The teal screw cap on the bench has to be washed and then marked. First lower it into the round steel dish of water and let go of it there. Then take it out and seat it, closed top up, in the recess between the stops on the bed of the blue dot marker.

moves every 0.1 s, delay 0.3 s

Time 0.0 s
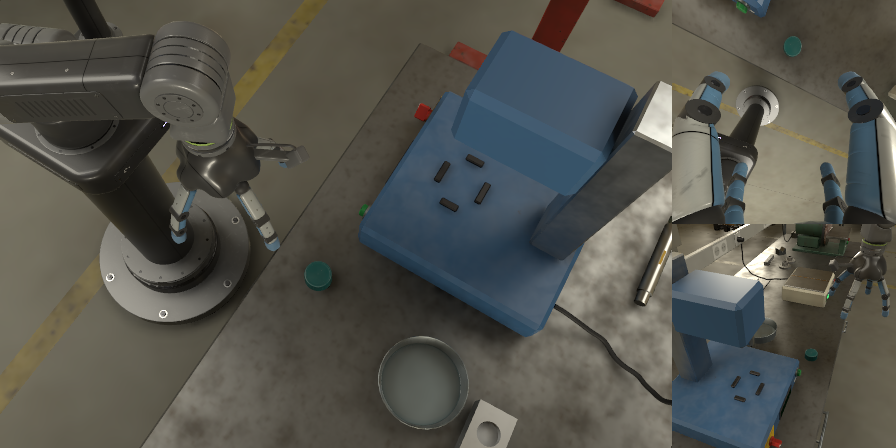C569 R464674328501600497424498436150t500414647i586500647m500586647r414500647e377636344

hold
R503505499498497499500t500506500i494500500m500494500r506500500
R506512497495492498500t500512500i489500500m500489500r511500500
R509519495492487497500t500511500i489500500m500489500r511500500
R511521494491484496500t500509499i490500499m500490499r510500499
R511521495490483495500t500506500i489500500m500489500r511500500
R511520496489482495500t500505500i489500500m500489500r511500500
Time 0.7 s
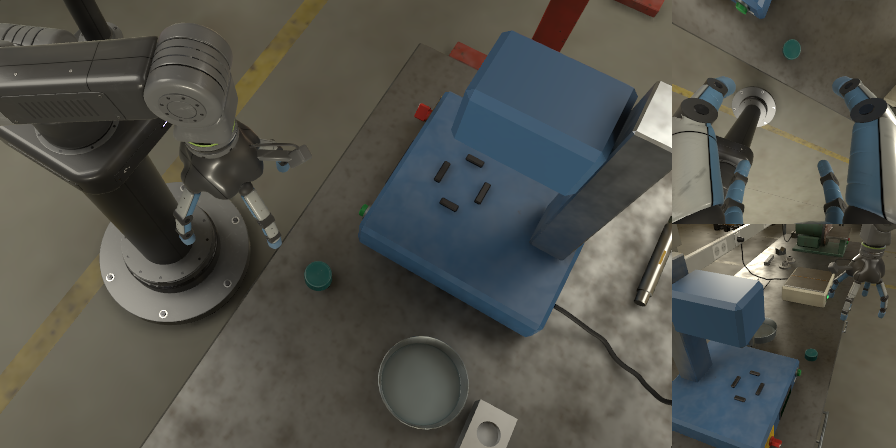C569 R466677328503600492429497430135t500425647i575500647m500575647r425500647e376637343

R510519497489482495500t500505500i488500500m500488500r512500500
R510518497489482495500t500507500i489500500m500489500r511500500
R510517498489482495500t500508500i496500500m500496500r504500500
R509516499489482495500t500508500i496500500m500496500r504500500
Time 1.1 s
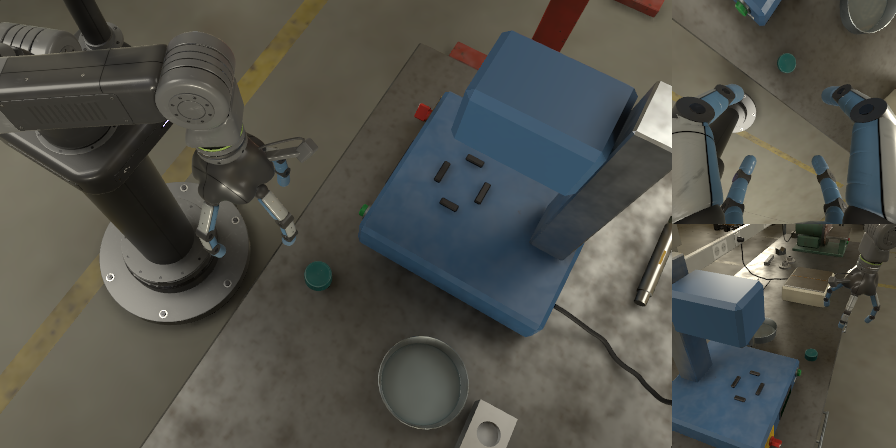C569 R469683326510598482443491419117t500432647i564500647m500564647r436500647e373638342

R509517499489482495500t500502500i499500500m500499500r501500500
R508517499489482495500i492500499m500492499r508500499
R508517499489481495500t500500499i499500500m500499500r501500500
R508517500489481495500t500505500
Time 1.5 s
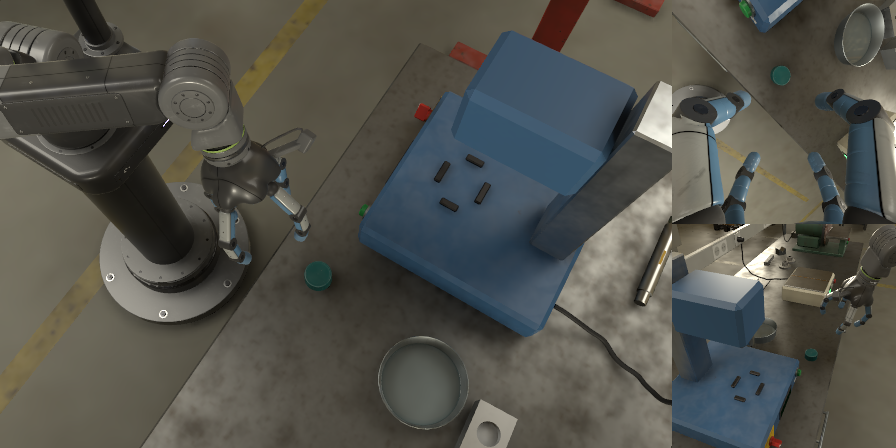C569 R474690325522593472463482409099t500441647i556500647m500556647r444500647e368641340

R508519500489482495500t500504500i498500500m500498500r502500500
R508520500489482495500t500503500i501500500m500501500r499500500
R507522500489482495500
R507524500489482495500t500501500
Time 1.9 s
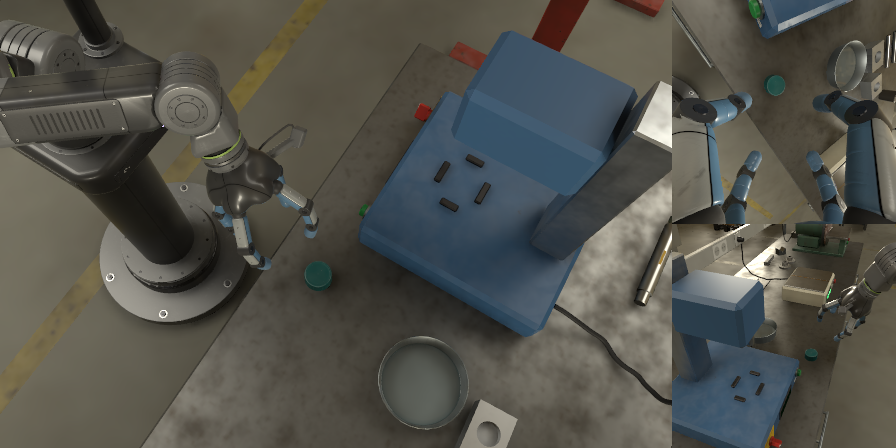C569 R477695324533588467481472406096t500443646i554500647m500554647r446500647e365643338

R506524500491485495500
R506521500494489497500
R504515499497494498500
hold
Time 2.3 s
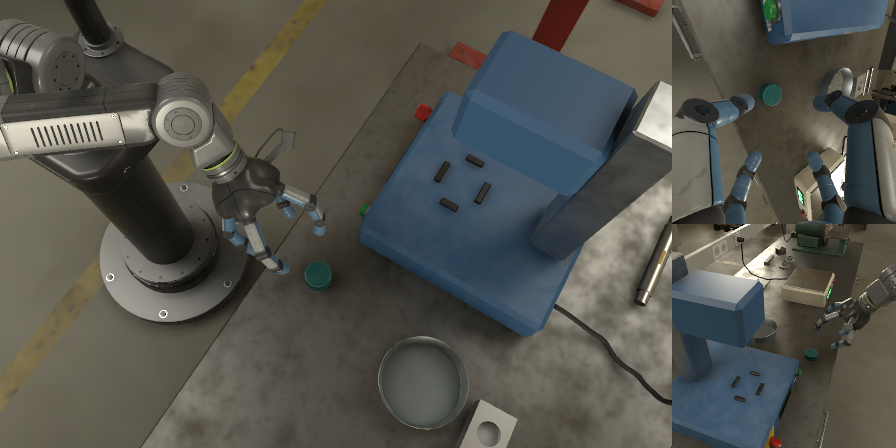C569 R480704324547581464501459409094t500445646i554500647m500554647r446500647e360648335

R500503500
hold
hold
R501501499
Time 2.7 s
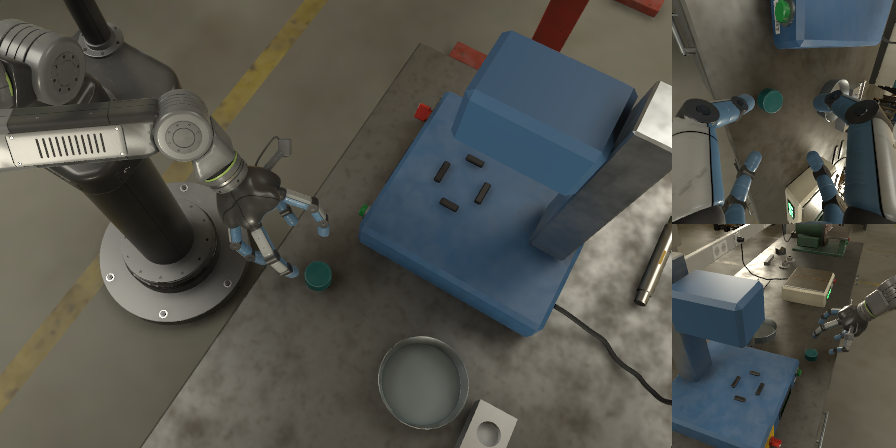C569 R481708324551579465505456410094t500445646i554500647m500554647r446500647e359649334

R506505496e506505495
R513512492
R520519488499500499500
R524524486
R524525486499500498500
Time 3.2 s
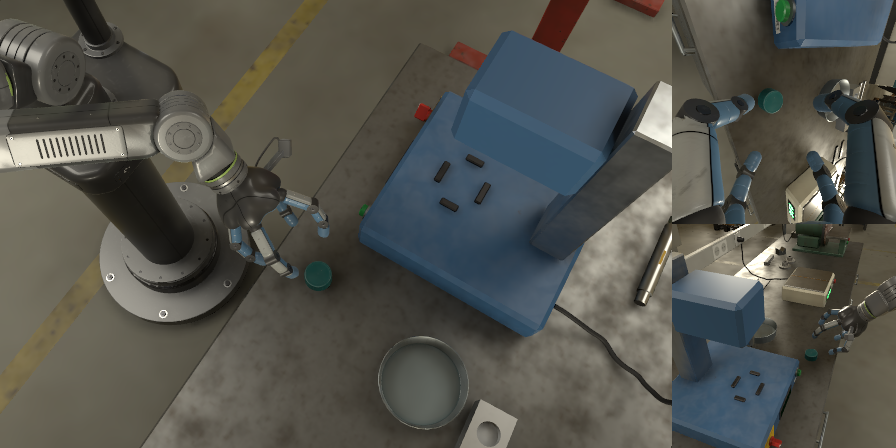C569 R482709323551579465505456410094t500445646i554500647m500554647r446500647e361650333

R522524487499500498500
R518520488
R515518490
R511514492
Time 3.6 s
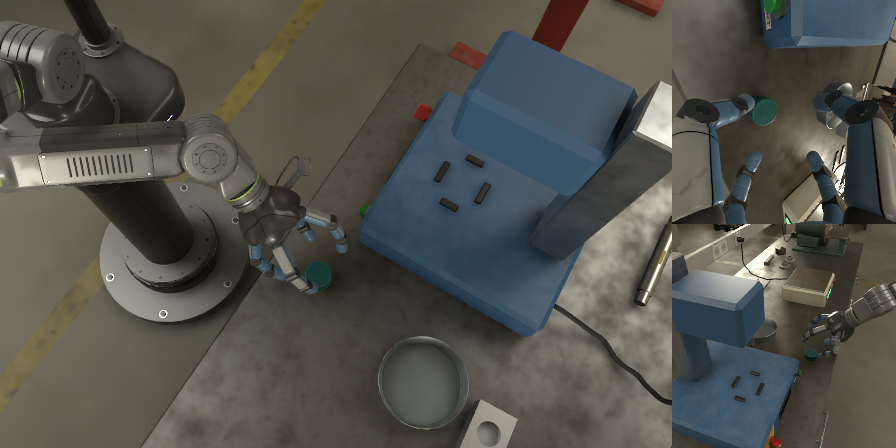C569 R490717319552578464505456410094t500445646i554500647m500554647r446500647e369653330

R508512495t500503500i497500500m500497500r503500500
R505508497i496500500m500496500r504500500
R502505499t500505500i493500500m500493500r507500500
R499503500t500504500i496500500m500496500r504500500
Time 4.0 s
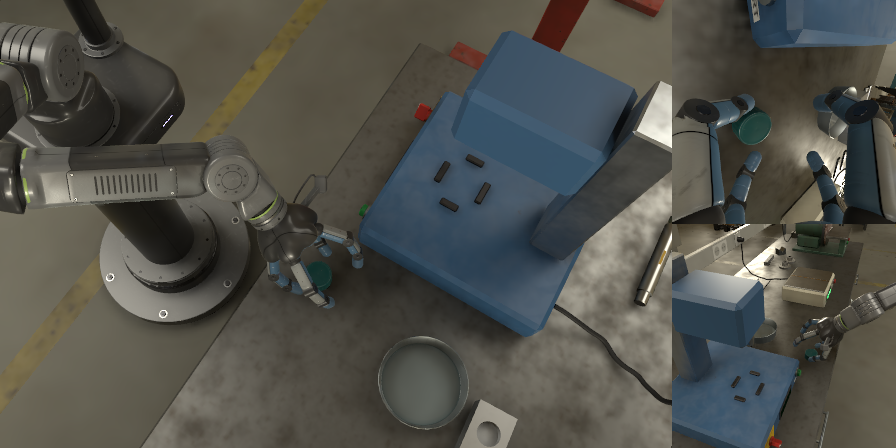C569 R495723315552577464504455411094t500445646i554500647m500554647r446500647e374656328

R498503502t500505500i495500500m500495500r505500500
R497503502t500505500i495500500m500495500r505500500
R497503502t500505500i495500500m500495500r505500500
R497502501t500505500i495500500m500495500r505500500
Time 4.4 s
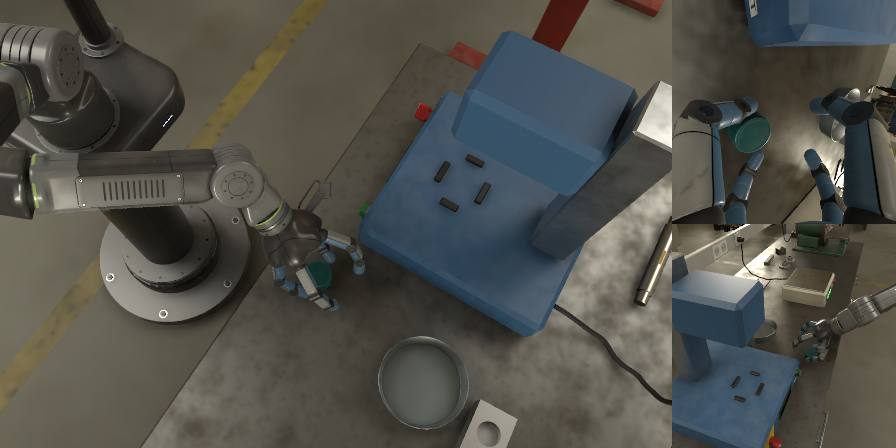C569 R496725315552577464504455411084t500450647i549500647m500549647r451500647e374656328

R498502501t500505500i495500500m500495500r505500500
R499501501t500501500i498500500m500498500r502500500
Rt500504499i494500498m500494498r507499498
Ri494500498m500494498r507499498
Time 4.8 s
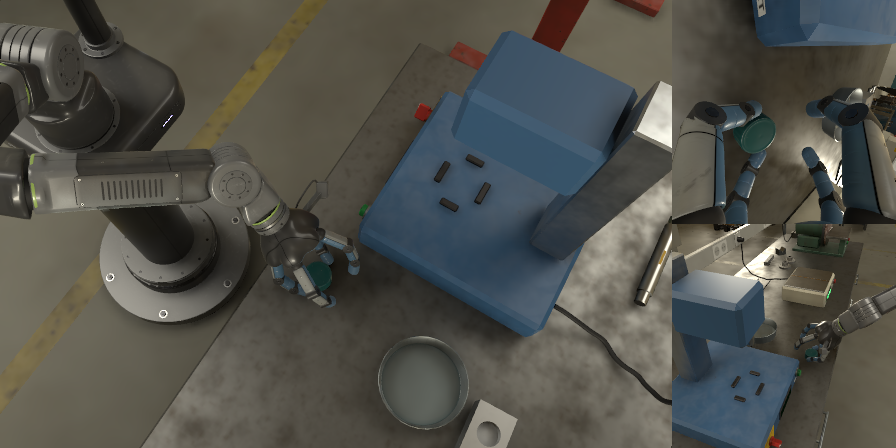C569 R495726316552577464504455411073t500456647i544500647m500544647r456500647e374656328

Rt500506499i493500499m500493499r508499499
Rr507497499
R500499500t500506499i497500500m500497500
R502492498t500504499i499500500m500499500r505495499e499501499
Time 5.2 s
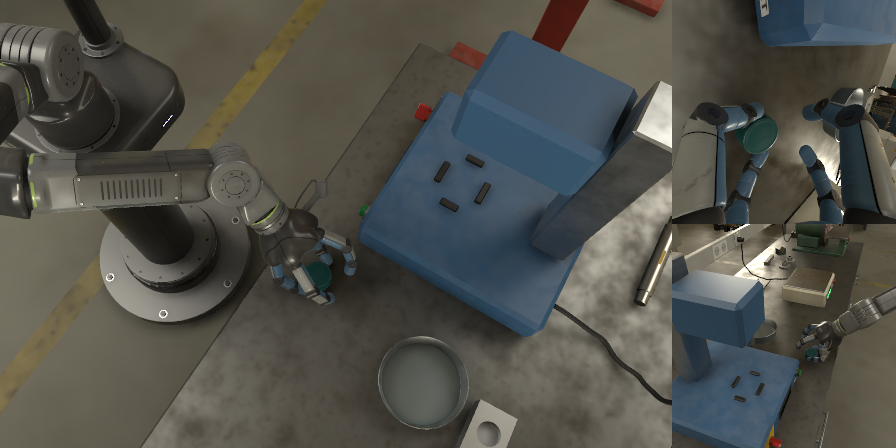C569 R495726316552577464504455411064t500458646i538500645m500538645r459502646e374656328

R504483495t500503499i501500500m500501500r504495499
R509472490499500499500t500502500i503500501m500503501r502495500
R514465485t500502500i504500501m500504501
R525466474499501499500t500502500r502496500
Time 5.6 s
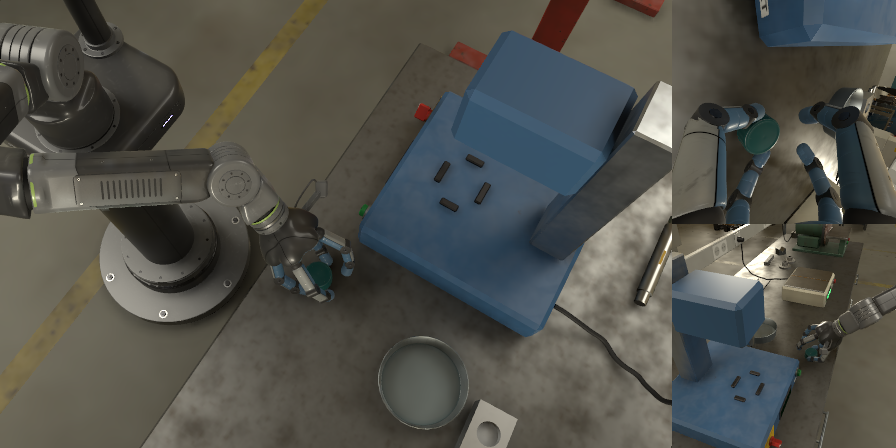C569 R495725316552577464504455411059t500459646i534500645m500534645r460503646e373656328

R534473464499502499500
R541484456499502498500
R543493454499502498500t500504499i499500500m500499500r504497499
R545499452498502498500i498500499m500498499r505497499
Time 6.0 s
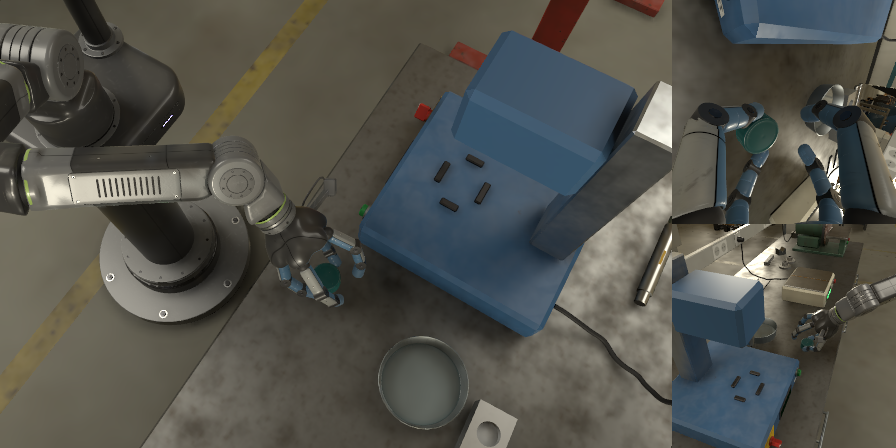C569 R501714309553576463503454411064t500458647i537500646m500537646r459501647e379656328

R545501452498502498500
R545501451498502498500
R544501452498502498500
R542503456498502498500
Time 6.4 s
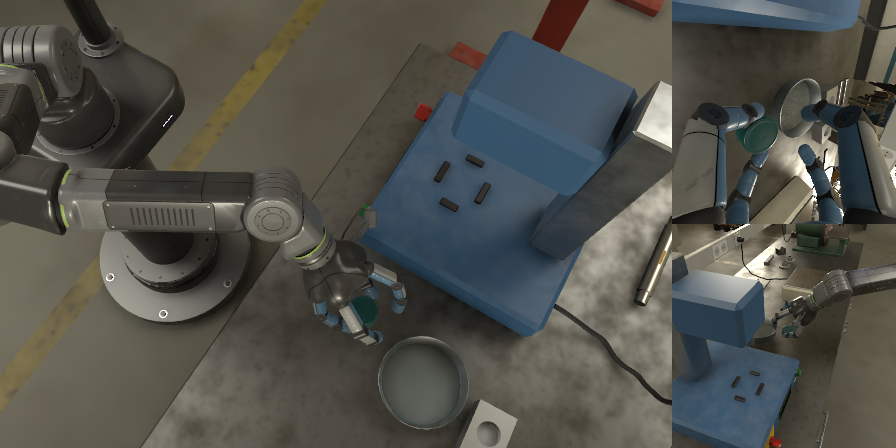C569 R515711295553575461501454411063t500458646i537500646m500537646r459501647e390661327

R537505462498502498500
R529506469
R521506477
R512504486
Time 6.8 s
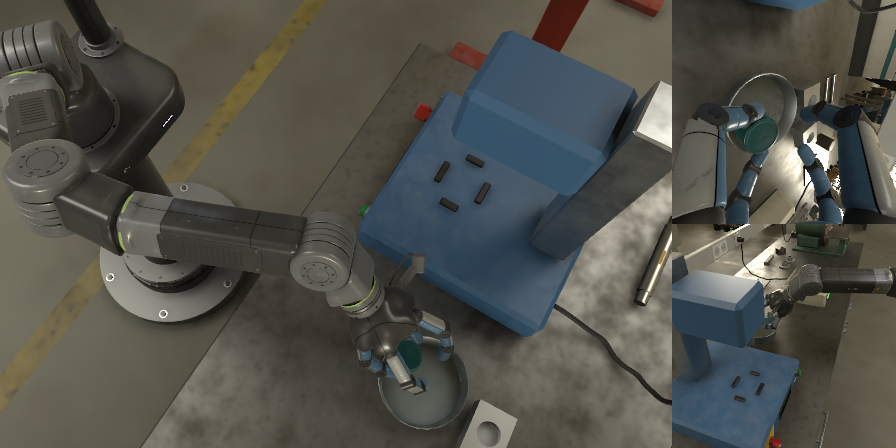C569 R532711277554573459498452412061t500459646i536500645m500536645r459501647e414674331

hold
hold
hold
hold
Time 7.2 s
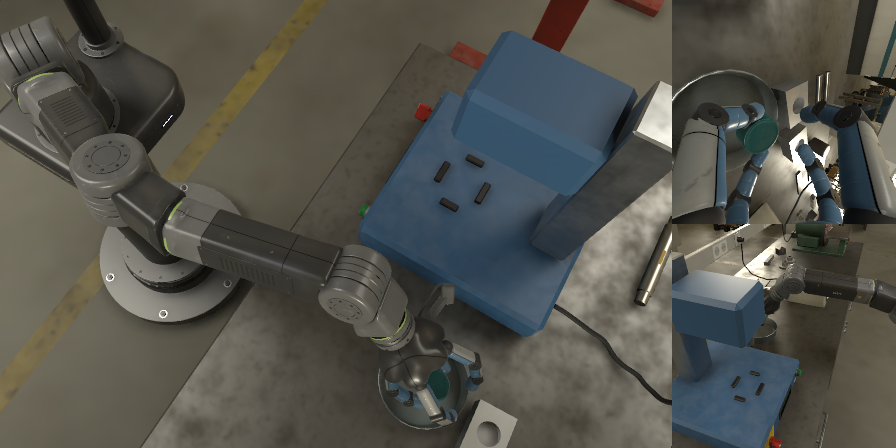C569 R539712270554573458497452413061t500458646i536500645m500536645r459501647e424679337

R502508499
R504516497
R505524497
R504524498
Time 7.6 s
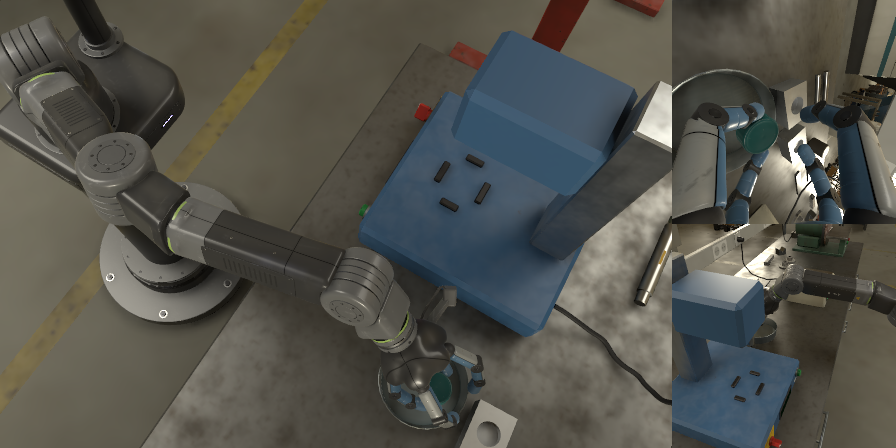C569 R539713269555572457496451413061t500459646i536500645m500536645r459501647e424680337

R502522499
R501519499
R500515499
R500511500
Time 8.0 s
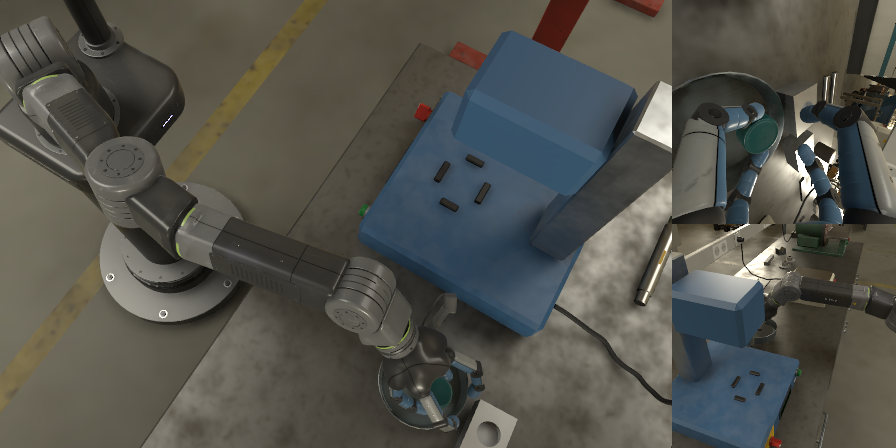C569 R541721268555572457496451413061t500458646i536500645m500536645r459501647e426684337

hold
hold
hold
Rt500502500r504497499
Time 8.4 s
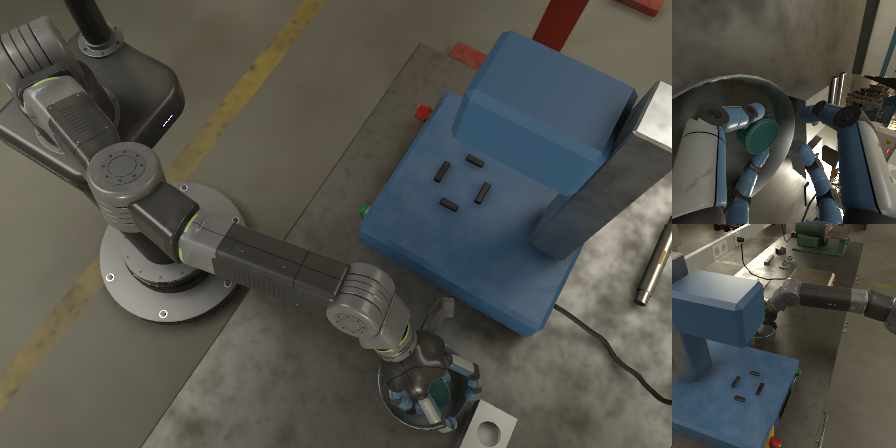C569 R541725268555572457496451413061t500459646i536500645m500536645r459502647e425685337

R501501499t500501500r501499500
Rt500499500i501500500m500501500r499500500
R501500499t500498500i502500500m500502500r498500500
R501499499t500498500i503500500m500503500r498499500
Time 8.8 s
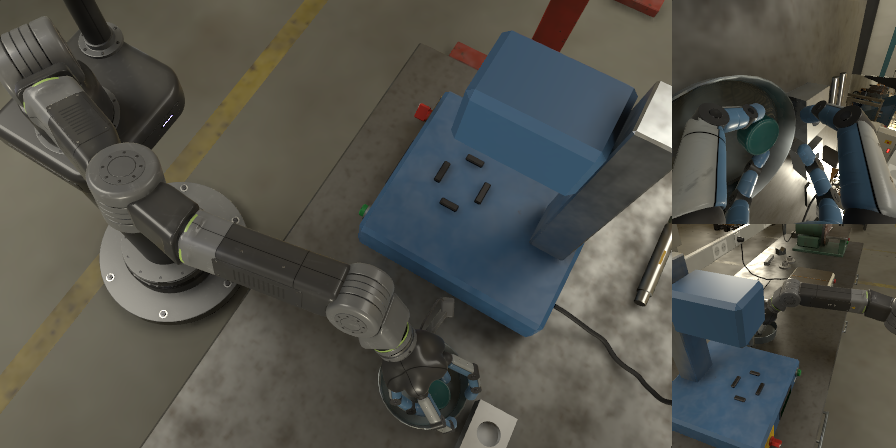C569 R541725268555572457496451413060t500460646i536500645m500536645r459503646e425686336

R502498499t500497500i503500500m500503500r497499500
R502497498t500494500i508500500m500508500r494499500
R502497498t500490500i512500501m500512501r491498500
Rt500493500i511500501m500511501
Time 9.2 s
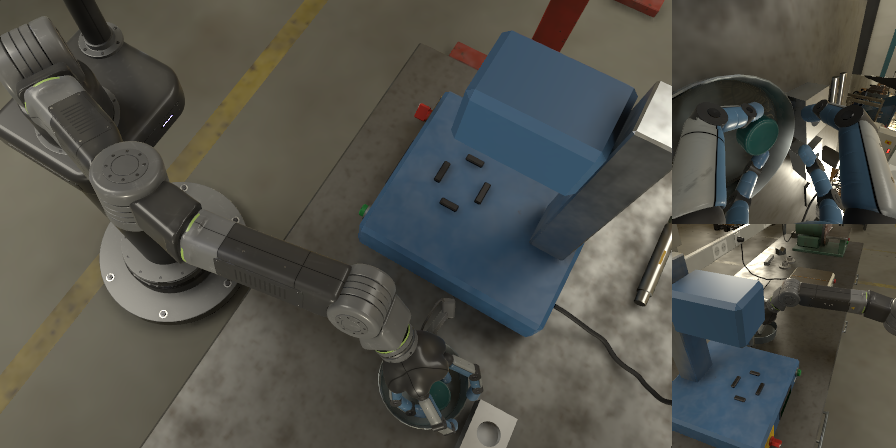C569 R541725268554572457496451413065t500457646i538500645m500538645r457503647e426686337

hold
Ri504500500m500504500r498499500
Ri502500500m500502500
hold
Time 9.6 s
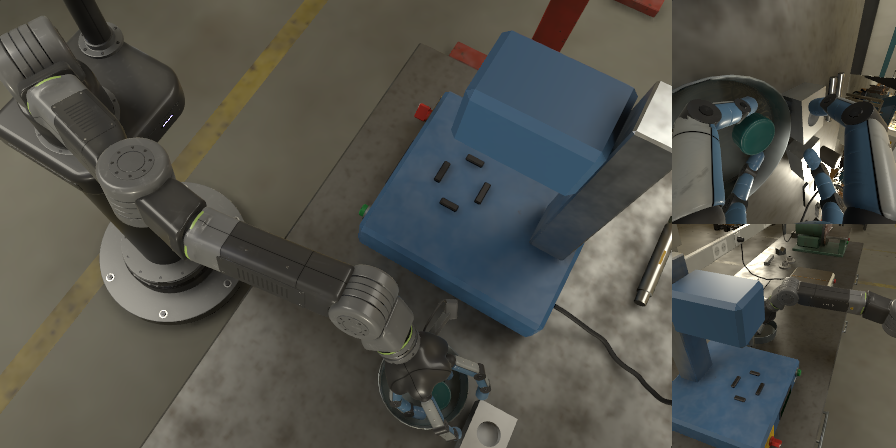C569 R542724267555572457496451413085t500449646i549500646m500549646r449501647e428686339

Rt500503500i497500500m500497500r503500500
R500500497i496500500m500496500r504500500
R500501494t500505500i493500500m500493500r507500500
R499502495i496500500m500496500r504500500
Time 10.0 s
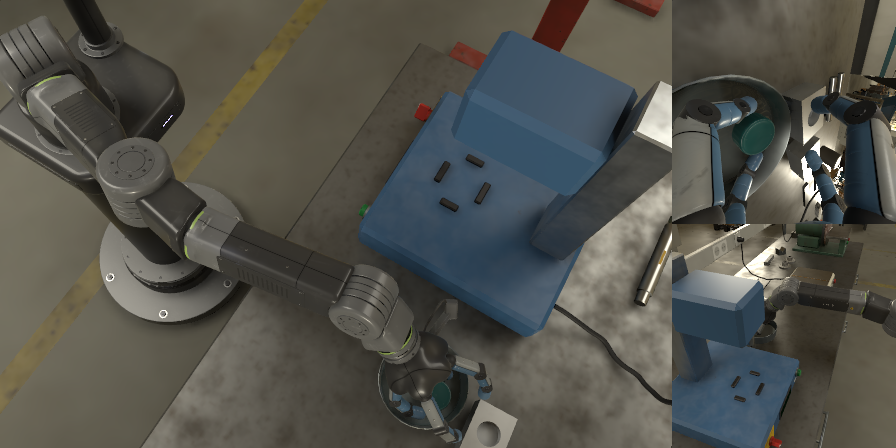C569 R542724267555572457496451413087t500448646i551500646m500551646r448500647e428686339

R498503498t500505500i495500500m500495500r505500500
R498502501t500504500i495500500m500495500r505500500
R498502501t500504500r505500500
R498501501t500504500i496500500m500496500r504500500
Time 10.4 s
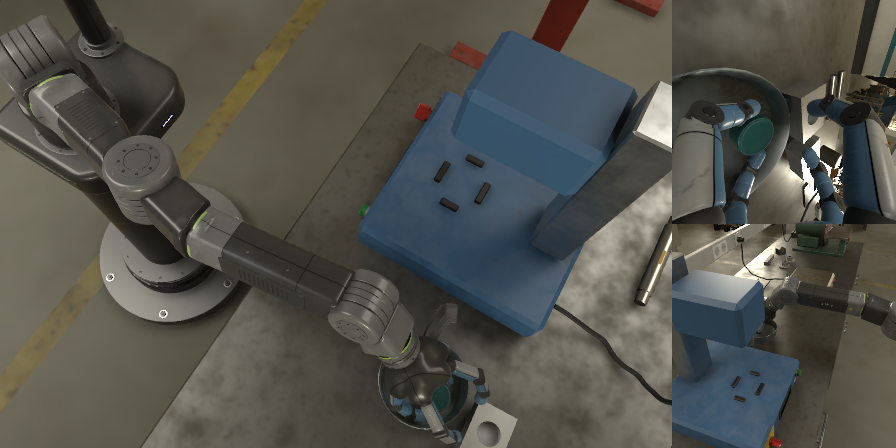C569 R542724266555572457496451413076t500453646i546500646m500546646r454500647e430687340

Ri496500499m500496499r505500499
Rt500504499i494500499m500494499r507499498
hold
Rt500506499i494500499m500494499r508497499
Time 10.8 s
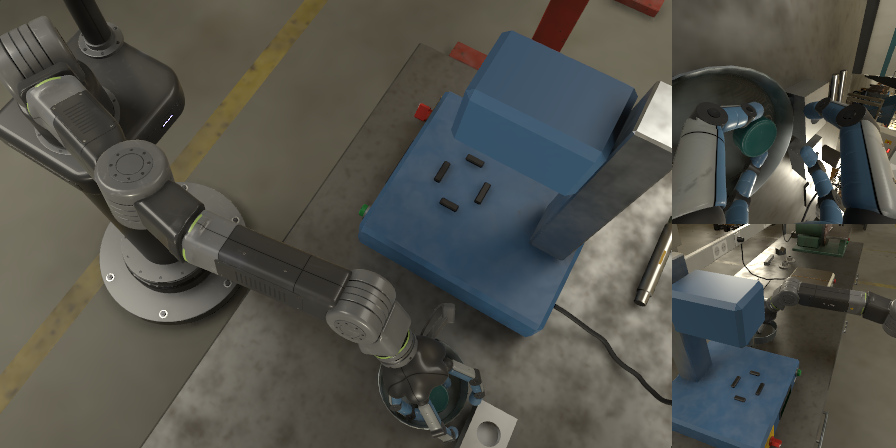C569 R541725266554572457496451413067t500458646i541500646m500541646r458501647e428687338

R500499500
R500492501
R499483503t500504499i500500501m500500501r505495499
R496471509t500502500i502500501m500502501r504495500
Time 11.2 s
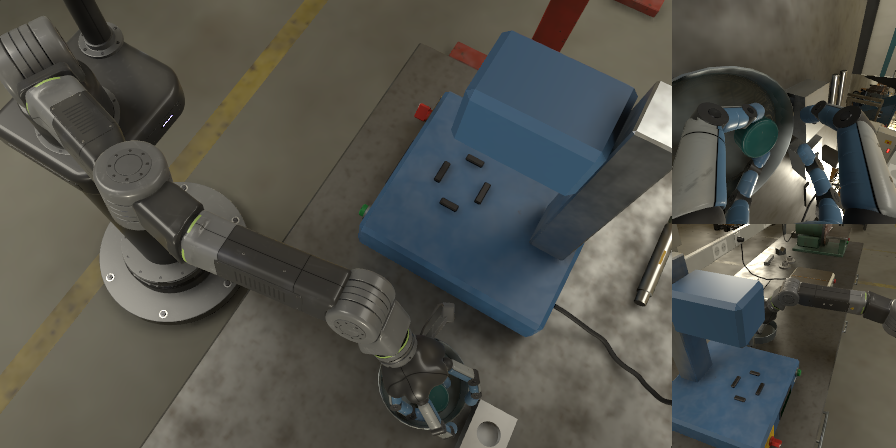C569 R541725266555572457496451413059t500459646i534500645m500534645r461503646e427687338

R492464516i504500501m500504501r502495500
R488461527500499499500t500501500r502496500e466466484
R485465538500498499500i503500500m500503500r502497499
R481473548499496499500i503500500m500503500
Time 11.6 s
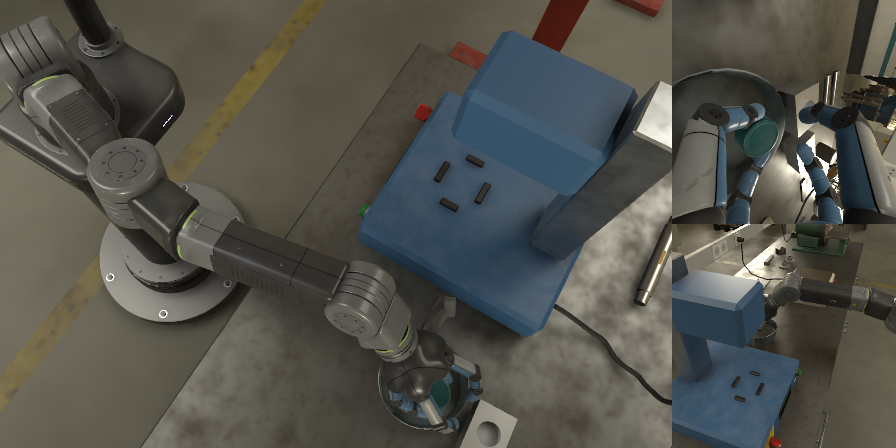C569 R540717269555572457496451413060t500459647i535500646m500535646r460502647e424682336

R479480557500495500500r502498499
R477485562500494499500t500503499i500500501m500500501r503497499
R477487564500494499500t500505499i496500500m500496500r507497499
R479488565500493499500t500506499i494500499m500494499r508497499
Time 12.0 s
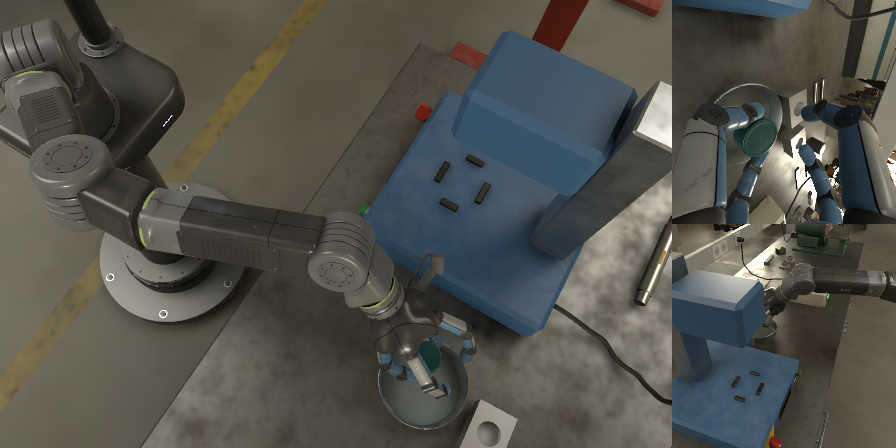C569 R535707281557571458498450413064t500458647i538500646m500538646r459501647e413672332

R483488566500493499500t500504499i496500499m500496499
R490490567500493499500t500503499i500500499m500500499r505496499
R498492568499493499500t500502499i503500500m500503500r503496499
R507495568499493499500t500502500r502496500
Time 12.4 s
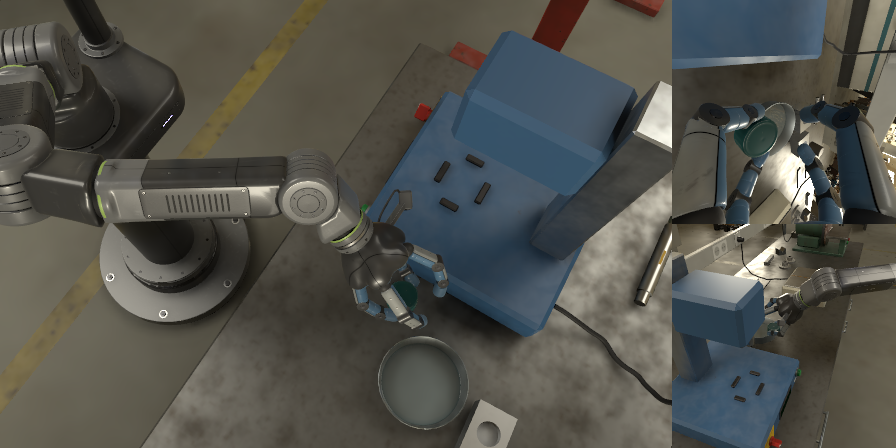C569 R526702307561570462504450414059t500459646i534500646m500534646r460502647e396659330

R513497568500493499500t500502500i503500501m500503501
R519499566500494499500i501500500m500501500r504497499
R522499565500494499500t500503499i499500500m500499500
R524500561500495500500i499500500m500499500
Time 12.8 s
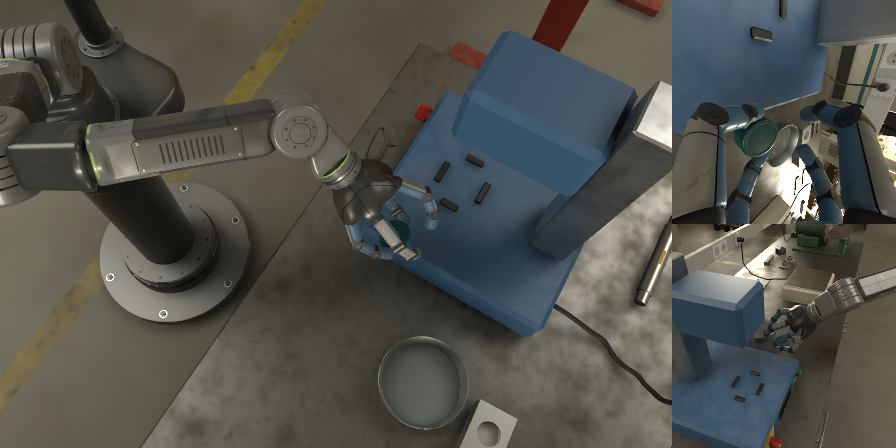C569 R527700331565568467511448415063t500458647i537500646m500537646r459501647e396654333

R523500554500496500500r504497499
R521500543500497500500t500504499i499500500m500499500
R517500533
R511500520
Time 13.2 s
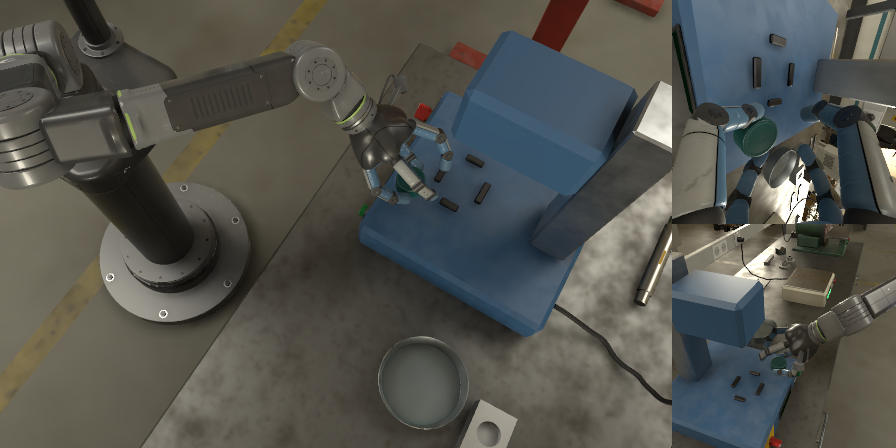C569 R534700352567568471516448416062t500458646i536500646m500536646r460501647e407652339

Rt500503500
R502500502
Ri501500500m500501500
Rt500502499r503497499
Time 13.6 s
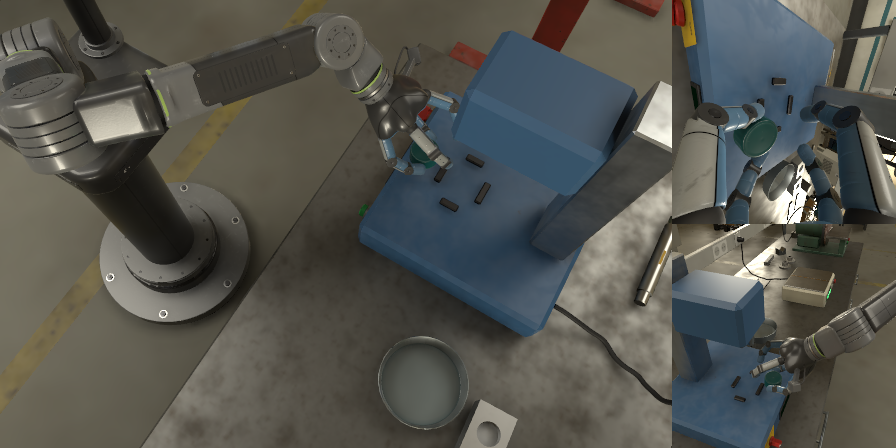C569 R539700361568568472517448416061t500459646i536500646m500536646r459501647e413652343

Ri502500501m500502501r502498500
R506502497t500502500
R514505492t500504500i499500500m500499500r504497500
R523508488i497500499m500497499r507497498
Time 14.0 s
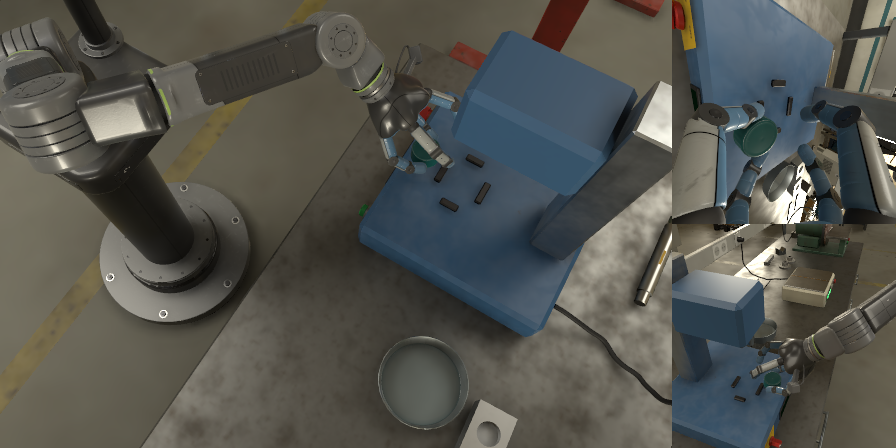C569 R539700361568568472517448416062t500458646i536500646m500536646r459501647e413652343

R526509486i499500499m500499499r505497499
R526510486t500502499i501500500m500501500r504497499
R525509487r502497499
R522509489i502500501m500502501r502498500
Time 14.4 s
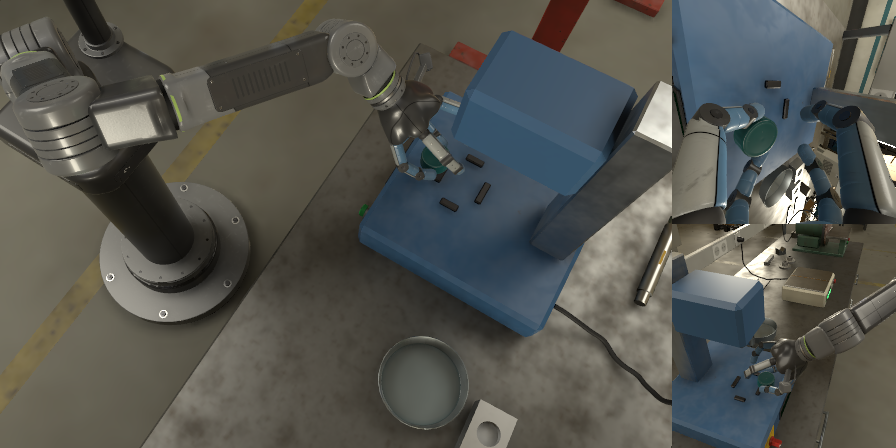C569 R546702358568568472517448416061t500459647i536500646m500536646r460502647e418656344

R519508491
R513511493t500503500i499500500m500499500r505497500
R509511496r506497499
R504511497r505497499
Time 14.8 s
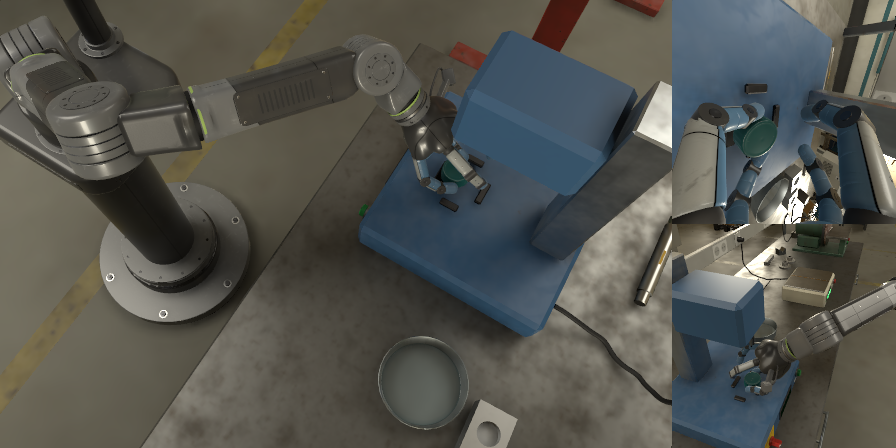C569 R554705354568568472517448416063t500459646i538500646m500538646r458501647e424661345

R502509499t500502499i501500500m500501500r503497499
R500506500
Ri502500500m500502500r502498499
R500503500t500502500i501500500m500501500r501497500
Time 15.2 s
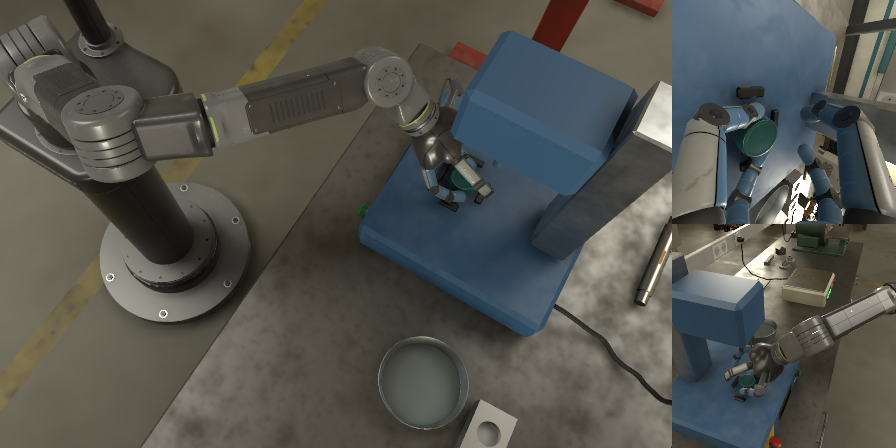C569 R556708353568568472517448416062t500459647i537500646m500537646r460501647e425663346

Ri499500500m500499500r502496500
Rt500504499i497500499m500497499r504495499
Rt500503499i498500499m500498499r504497499
Rt500501500i499500500m500499500r501498500
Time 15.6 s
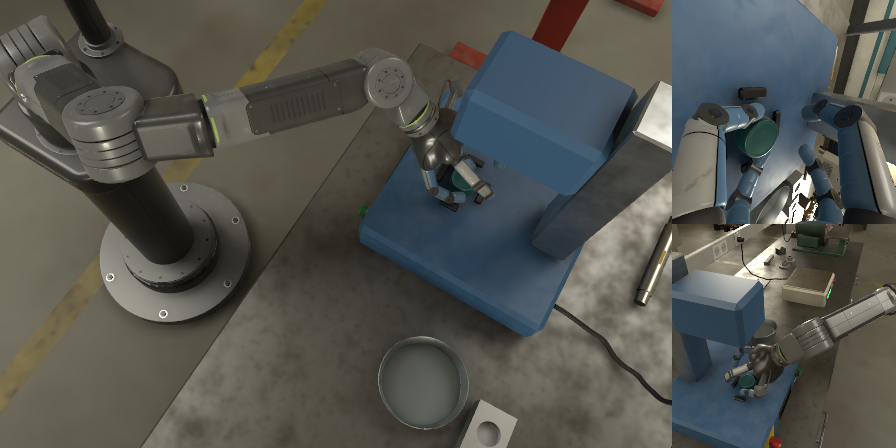C569 R556709353568568471517448416063t500459646i538500646m500538646r460503646e426663346

R501501500t500499500i502500500m500502500r499500500
R501500499t500498500i503500501m500503501r498499500
Rt500498500i504500500m500504500r497499500
R500499499t500497500i504500500m500504500r497499500
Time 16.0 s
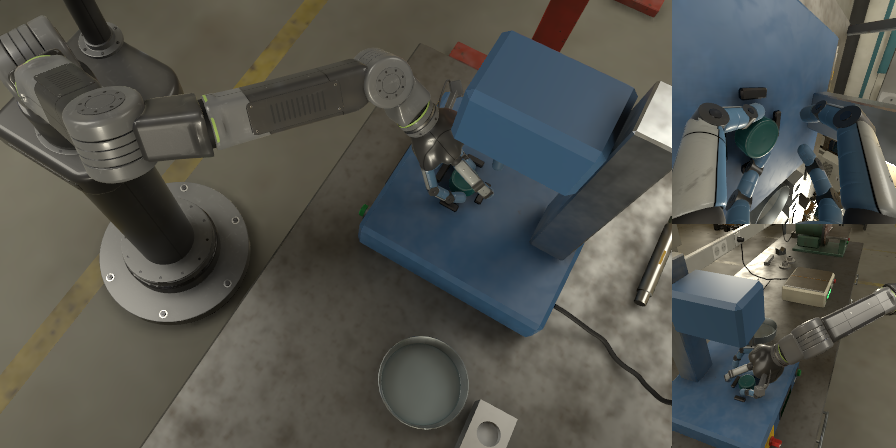C569 R556709353568568472517448416062t500459646i536500646m500536646r460504646e426663346

R500498500t500499500i502500500m500502500r498499500
R496494502t500494500i508500500m500508500r492498500
R490490505t500489500i513500500m500513500r485497500
R480483509t500484500i518500500m500518500r483498500
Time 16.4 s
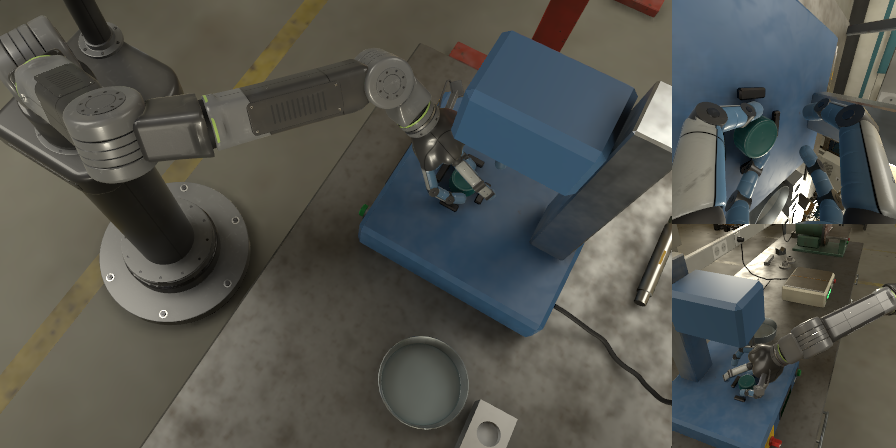C569 R556709353568568472517448416069t500456646i540500646m500540646r458503646e426663346

R471478513t500487500i516500500m500516500r486499500
R461473516501500502500
R454472519502500506500i505500500m500505500r496499500
R453472520503500508500
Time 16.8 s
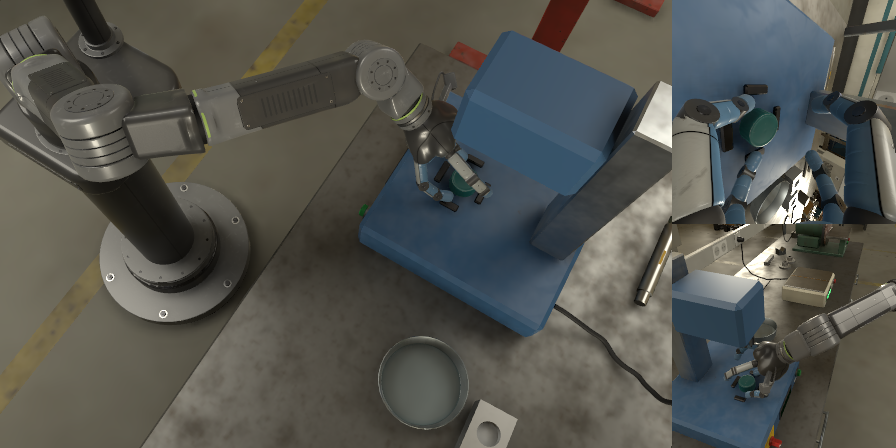C569 R550704355568568472517448416100t500441646i557500646m500557646r442501646e421659344

R456475520504500510500
R463480517504500508500
R471485513503500507500
R481490508
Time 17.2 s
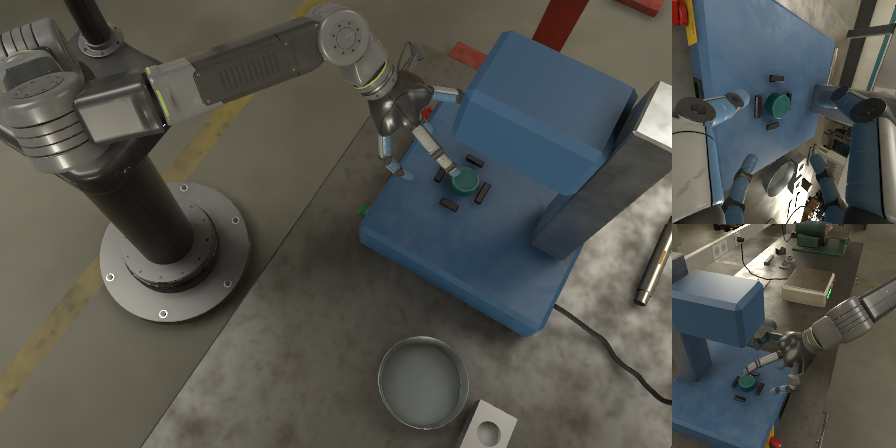C569 R534694362563573474520452415108t500438646i562500646m500562646r438500646e411650343

hold
hold
hold
hold
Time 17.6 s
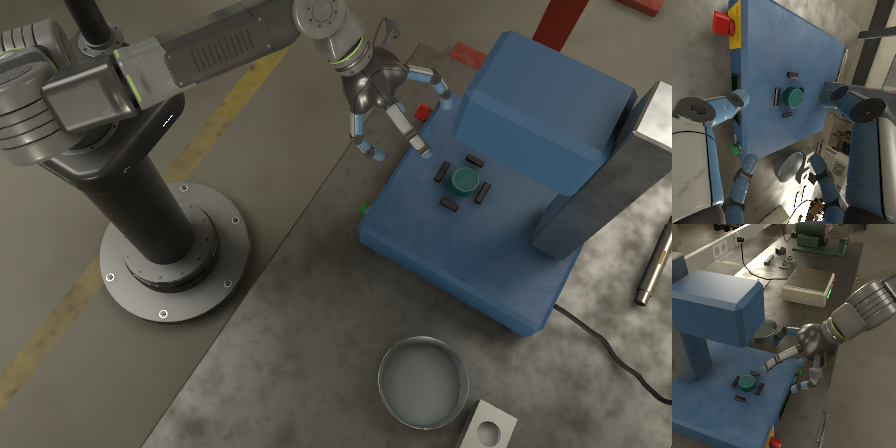C569 R526690365558577475523455414108t500438646i562500646m500562646r438500646e406647343

hold
hold
hold
hold
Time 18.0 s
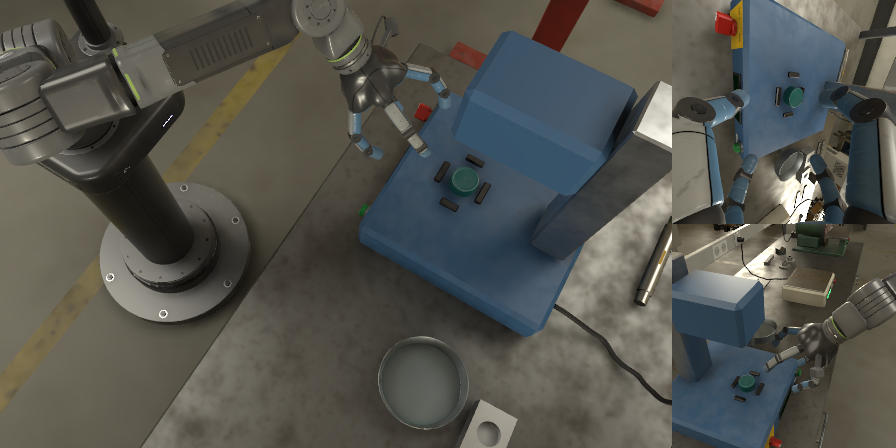C569 R526690365558578475523455414108t500438646i562500646m500562646r438500646e406647343

hold
hold
hold
hold
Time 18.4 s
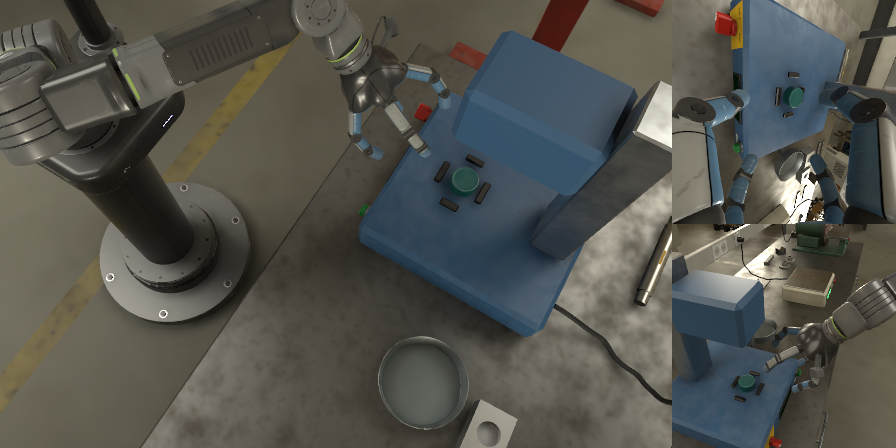C569 R526690365558578475523455414108t500438646i562500646m500562646r438500646e406647343

hold
hold
hold
hold
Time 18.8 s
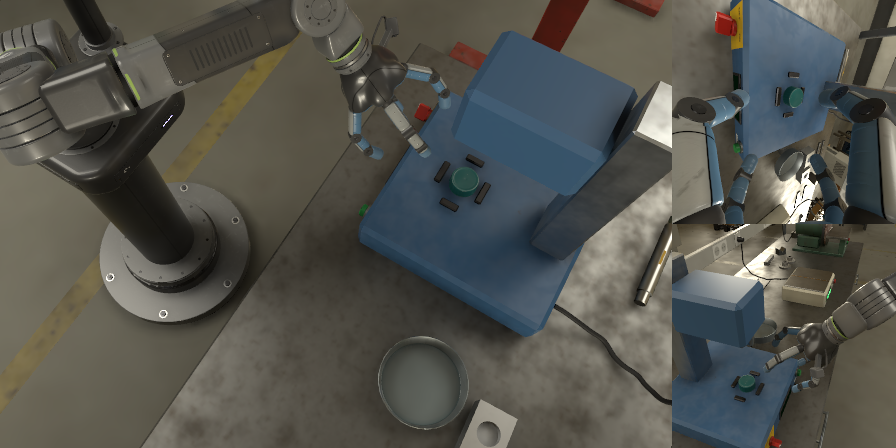C569 R526690365558578475523455414108t500438646i562500646m500562646r438500646e406647343

hold
hold
